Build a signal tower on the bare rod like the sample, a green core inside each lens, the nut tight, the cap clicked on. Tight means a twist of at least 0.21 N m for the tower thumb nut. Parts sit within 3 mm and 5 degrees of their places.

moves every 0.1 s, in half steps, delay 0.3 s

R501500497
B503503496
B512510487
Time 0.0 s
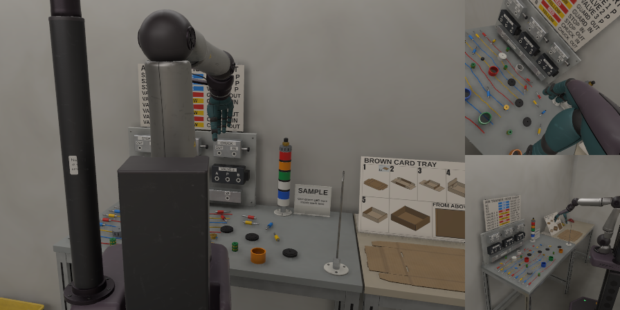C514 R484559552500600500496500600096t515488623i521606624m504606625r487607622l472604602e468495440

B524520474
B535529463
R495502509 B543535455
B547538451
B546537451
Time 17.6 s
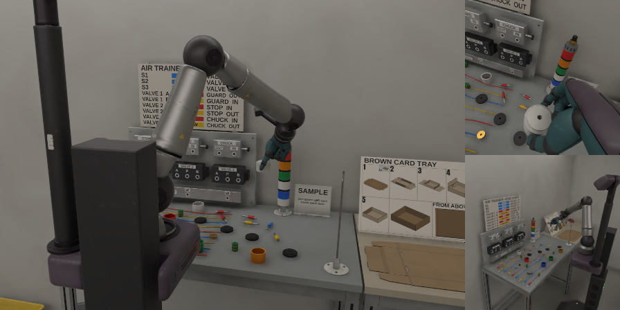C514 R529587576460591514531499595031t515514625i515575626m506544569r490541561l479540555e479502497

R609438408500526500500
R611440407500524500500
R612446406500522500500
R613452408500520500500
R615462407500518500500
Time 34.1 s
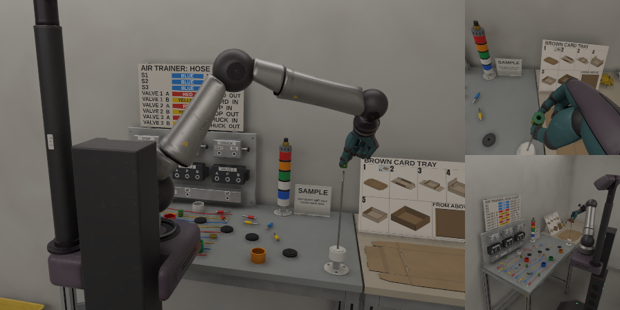C514 R580576536467591526562500578009t515528625i515561625m507544569r490541561l478540555e498510488

R496518498
R497528500
R497542500
R499568498
R499596498
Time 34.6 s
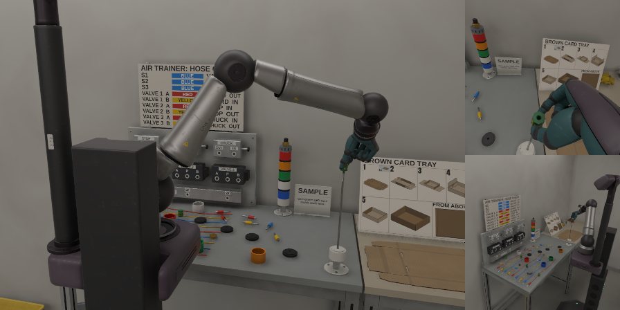C514 R580579535467591526562500578009t515528625i515561625m507544569r490541561l478540555e498511488

R497622500
R497638500
R497646500
R496648498
R497648500e557558500
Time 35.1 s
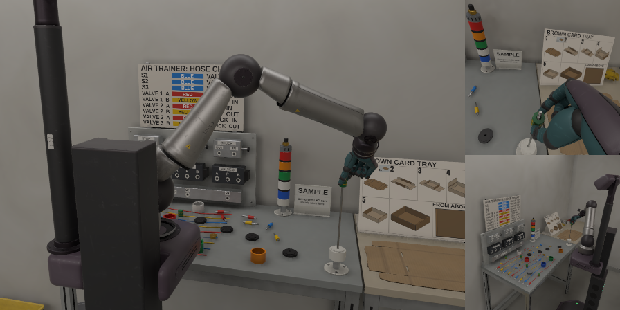C514 R581595535466590526562500579009t515528625i515561625m507544569r490541561l478540555e504515488

R496646498t500505499i500497499e559564499
R496636498e556566499
R496620498e549562496
R497590500
R497562500
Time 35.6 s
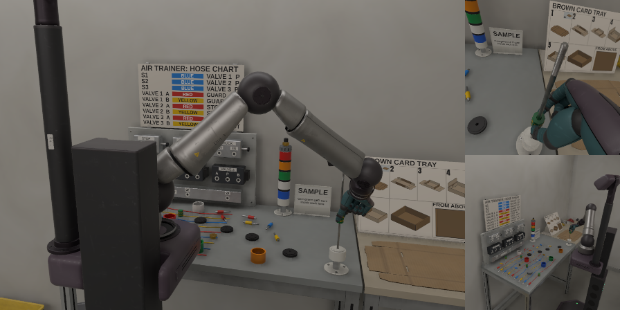C514 R581625535466590526562500579009t515528625i515561625m507544569r490541561l478540555e515527487

R497534500
hold
hold
hold
hold
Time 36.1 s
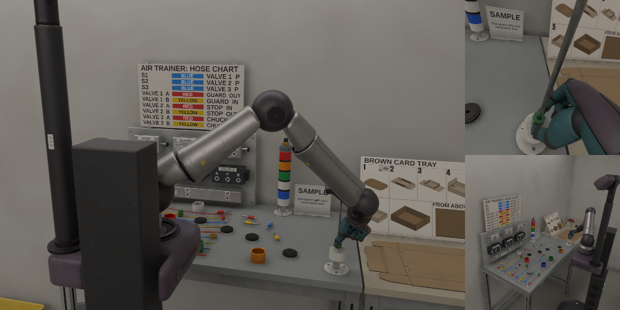C514 R580640535467591526562500578009t515529625i515561625m507544569r490541561l478540555e521534487

R497498500500496500500t500502500i500498500
R497498500500492500500t500499500i500499500
R498498501500490500500t500498500i500502500
R500498497500490500500t500496500i500504500
R509492481t500490500i500512500m500500501r500500501l500500501
R514488458t500479500i499523500m500500502r500500502l500500502
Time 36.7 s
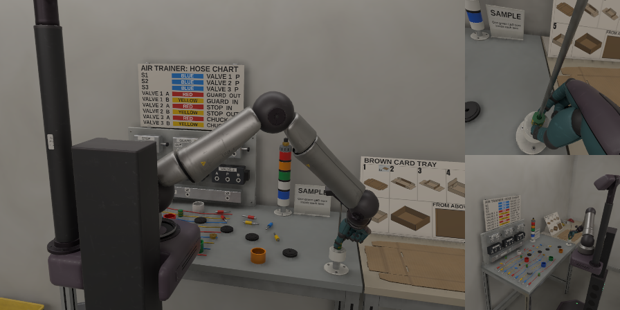C514 R580640535466591525560500580010t515528625i515562626m507544569r490541561l478540555e521534487

R503484433t500476500i499526500m500499503r500499503l501499503
R483484419t500483499i500519499m500500504r500499503
R445486421502494499500r500500502l501500502
R413488435502488499500r500500502
R383494464500482500500t500499500l500500501
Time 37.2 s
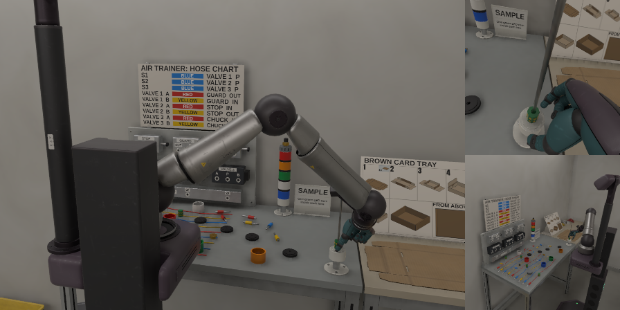C514 R581639527465591524557500582048t515504625i515590626m507543572r490540564l479539558e521534483

R364496493500478500500l500500501
R354498517498474501500r500500501
R351498534500470500500
R354500547500466500500e464460521
R355502556501464502500
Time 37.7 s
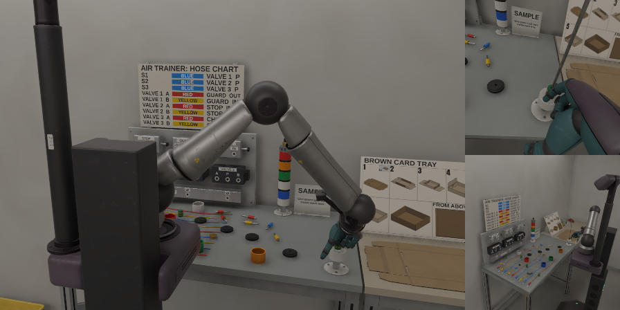C514 R560637520463591520548500588052t515501624i515592625m507544574r490540566l478539559e513524477

R357502562500462503500
R358500563498462501500
R359500565500460500500
R361500567500460500500
R362502568500460500500
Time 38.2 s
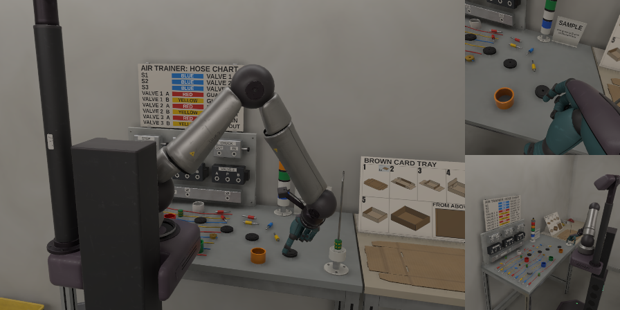C514 R535638529459591512528500596052t515501624i515592625m507544574r490540566l478539560e507517482

R362504568500460500500
R362504568500460500500
R361504567501460502500
R361506567500460500500
R359508565500462500500
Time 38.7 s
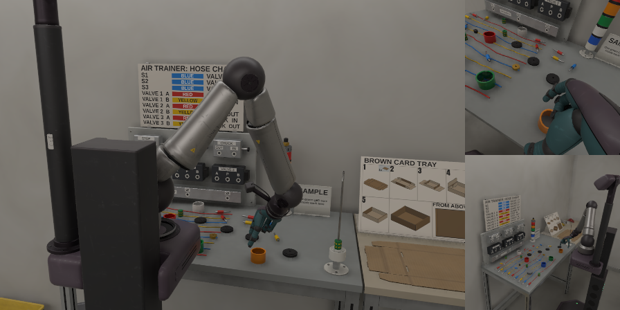C514 R507638542458591500501500600052t515501624i515592625m507544574r490540566l478539560e503514489

R359510565500462500500
R360510562501464502500e492514570
R359512561501466502500
R359514561500470500500
R358516559500472500500
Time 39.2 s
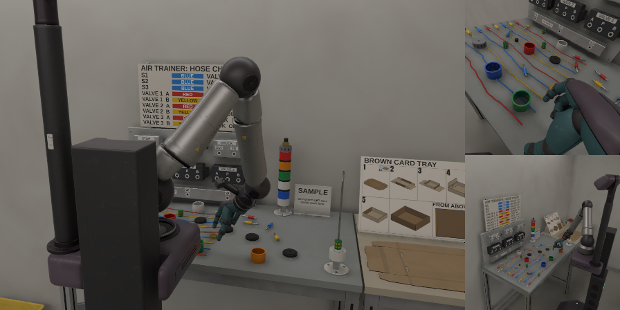C514 R480640555459591489475500597052t515501624i515592625m507544574r490540566l478539560e501515501

R359516558500476500500
R362518556503480500500
R369518551503486500500
R389516541
R414512531500496500500
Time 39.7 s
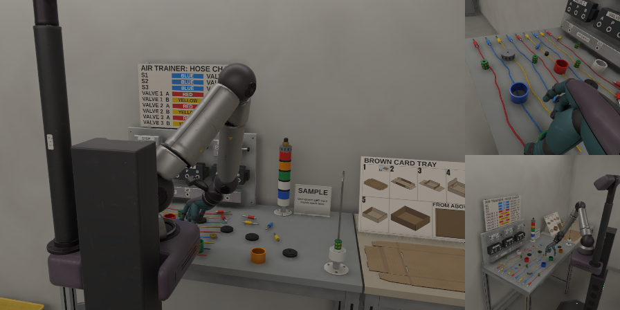C514 R452643567462590480455501590052t515501624i515592625m507544574r490540566l478539560e499521517

R446506517
hold
hold
hold
hold
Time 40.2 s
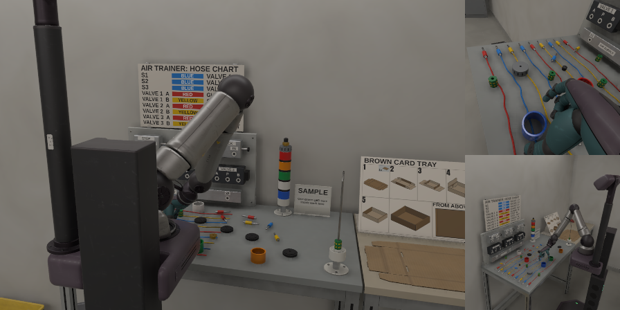C514 R433646575463590479451500587052t515501624i515592625m507544574r490540566l478539560e499527527

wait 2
R502500499
R503500498
hold
R503500498
hold
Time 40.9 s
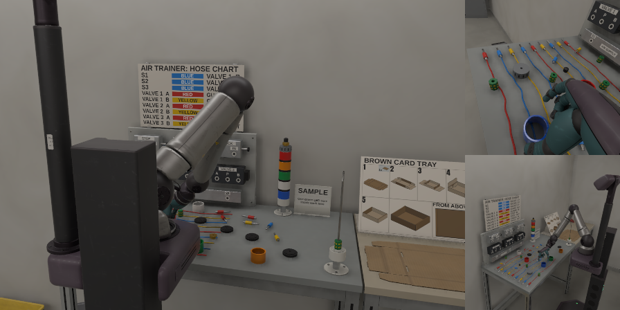C514 R433646575463590479451500587052t515501624i515592625m507544574r490540566l478539560e499527527

hold
hold
R499516498t500506500i500493500
R497532500e526540516
R497548500i500493500e540562521
R499552498t500505500i500494500e543568518
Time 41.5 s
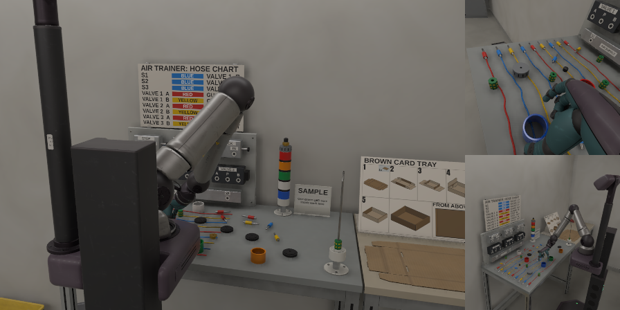C514 R433647575463590479451500587050t515502624i515591625m507544574r490540566l478539560e500527527

R499548498t500505500i500494500e539564513
R499538498i500494500e531552509
R499524498t500504500i500495500e521534505
Rt500504500i500495500e511518502
Ri500495500
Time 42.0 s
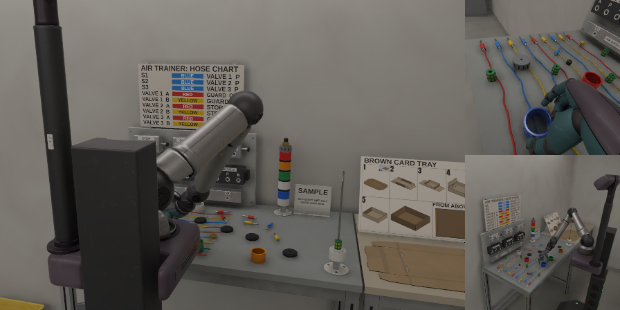C514 R433657575463590479451500587036t515511624i515579625m507544574r490540566l478539560e507539530

R500500497t500504500i500496500
Rt500501500i500499500
Rt500505500i500496500r500500499l500500499
Rt501509499i501491499m500500497r500500497l501500497
Rt501511499i501489499
Ri501490498m500500497r500500497
Rt501513499i501488498m500500497r500500497l501501497
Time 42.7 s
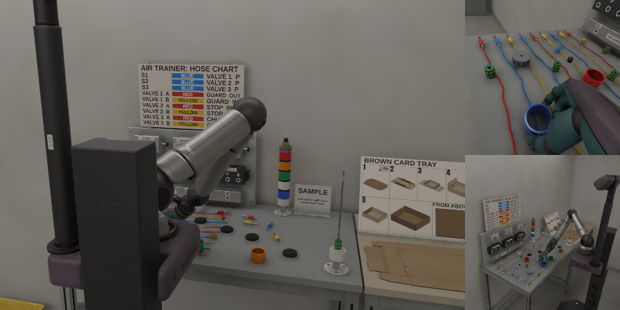C514 R433658575463590479451500587030t515514624i515575625m507544574r490540566l478539559e509541530

R500496497t501511499i501489498m500500497
R503478498t501509499i501491499m500500497r500500497
R511454495t500508499i501493499m500500497r500500497l500500498e461434487
R530424490t500507499i501494499m500500497r500501497e435394468
R553402484t500506499l500501499e418370448
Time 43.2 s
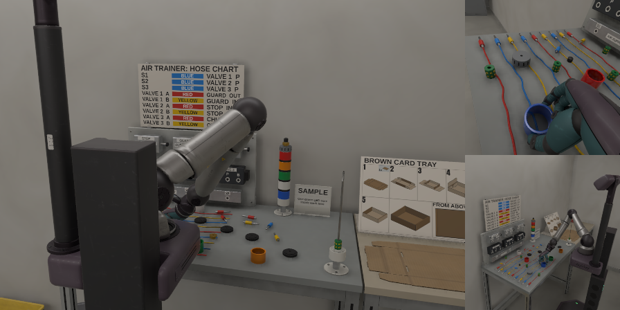C514 R433657575463590479451500587029t515515625i515574625m507544568r490540561l479540555e508540530

R578394478i500494499r500502500l500501500e414370429
R594396473500502500500t500505500i500495500m500500501e420386420
R608404468m500500502r500500501l500500501
R616410465500504500500r500500501
R620416465498504501500m500500502l500499501
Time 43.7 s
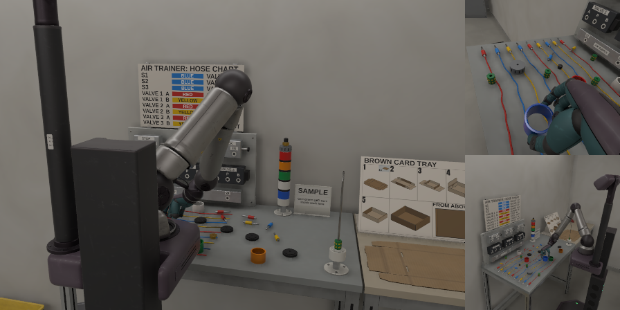C514 R446638572463591480452500587030t515515624i515575625m507544566r490542559l479541553e494518519

R625420464498506501500r500500501
R627424464498508501500l500499501
R629424463498510501500r500500501
R626424463500514500500t500505499m500500501
R626422463499516498500i501495499
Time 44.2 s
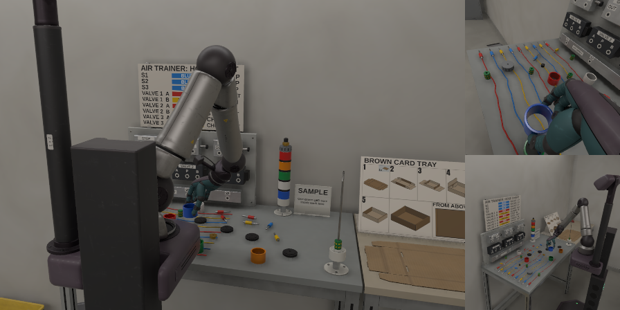C514 R468623566462591481455499589030t515515625i515575626m507544568r490541560l478540554e486506504

R626422463499520498500
R626420463499522498500
R623420462498526501500
R622418463500530500500
R619416463500534500500
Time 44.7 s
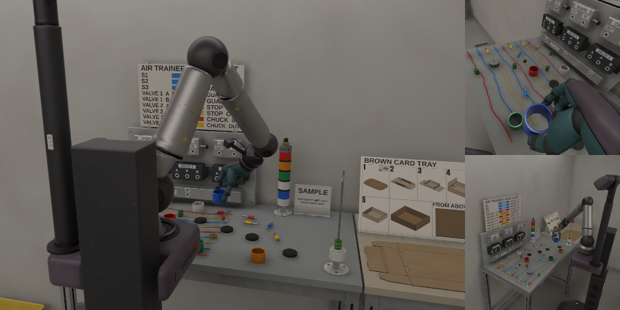C514 R495606559460591486467500594030t515514624i515575625m507544569r490542561l478540555e482502496

R619414463500540500500
R619414463500544500500
R621418462500548500500
R619424463500548500500
R619432463500550500500
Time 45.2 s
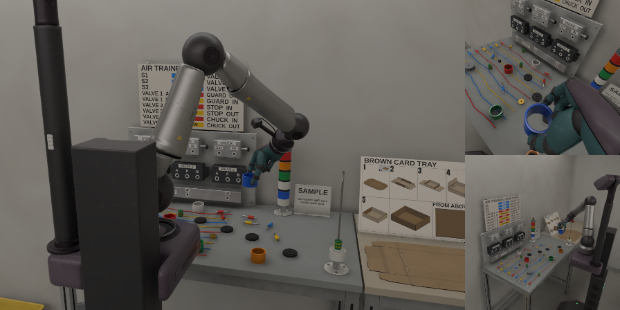C514 R519590552458591497492500600030t515514624i515575625m507544569r490542561l478540555e479501491

R615438464500552500500
R615444464500552500500
R615448464500552500500
R615452464500552500500
R621456462500552500500
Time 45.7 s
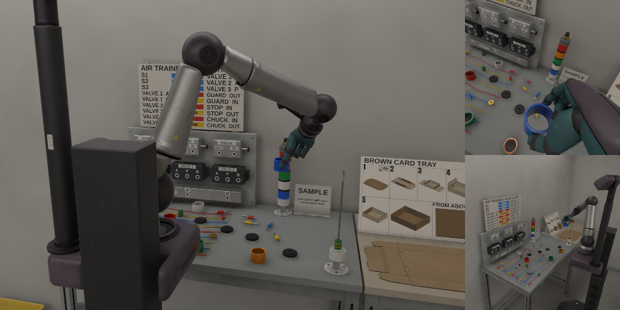C514 R543577546459591511527500596030t515514624i515575625m507544569r490542561l478540555e480501488

R625460461500550500500
R628470461500542500500
R626486463502534499500
R604514469
R577544476
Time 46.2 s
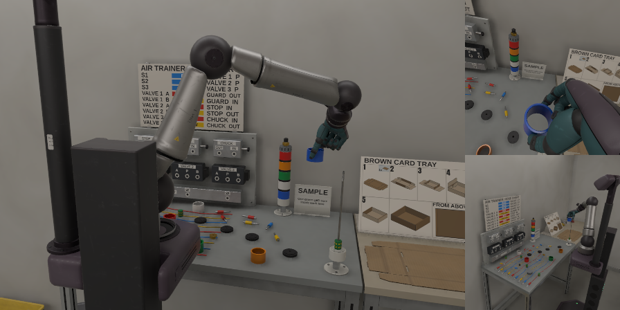C514 R568569539464590524556500583030t515514624i515575625m507544569r490542561l478540555e487504488

R542580487499504498500
R520608493
R503630498
R499642498
R497648500
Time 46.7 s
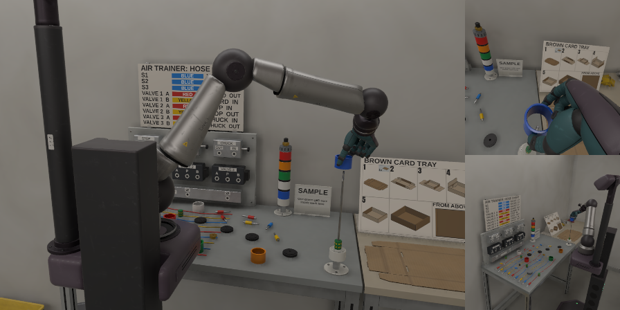C514 R581582536466591526562500579030t515514624i515575625m507544569r490542561l478540555e499511488

R497650500
R497650500
R496648498
R496646498
R496638498
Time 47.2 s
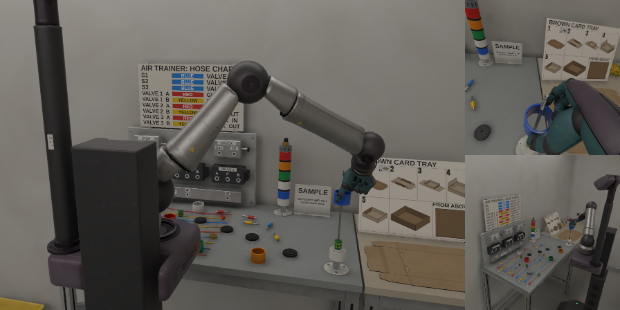C514 R581611536467591526562500579030t515514624i515575625m507544569r490542561l478540555e508519487

R496618501
R496592498
R497556500
hold
R497508500
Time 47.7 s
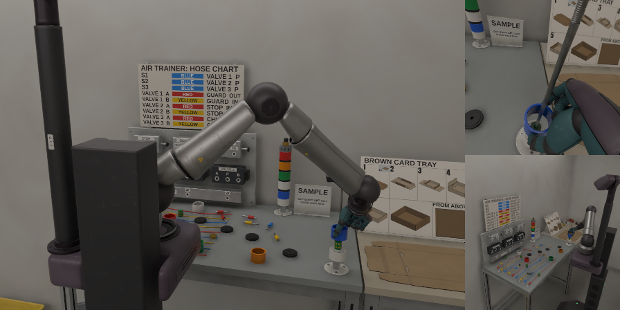C514 R581634536466591526562500579030t515514624i515575625m507544569r490542561l478540555e518530486

hold
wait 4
R497496500
hold
hold
hold
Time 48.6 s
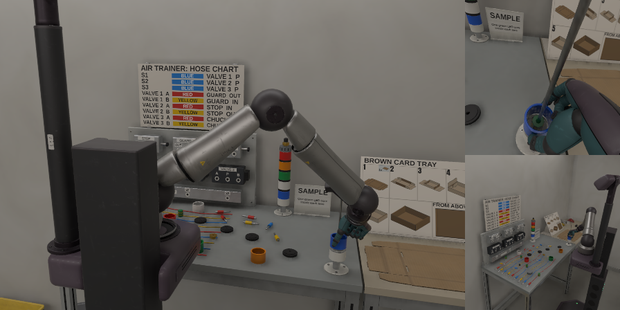C514 R581638536467591526562500579030t515514624i515575625m507544569r490542561l478540555e520532485

R496502498
R496504498
hold
R496504498
R499506498
R499510498
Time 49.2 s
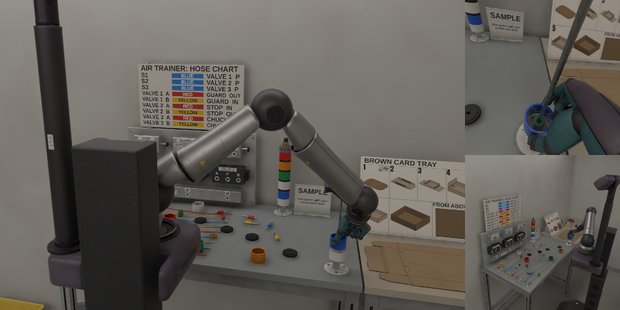C514 R580638536467591526562500579030t515514624i515575625m507544569r490542561l478540555e520532485

R499510498
R497508500
hold
hold
hold
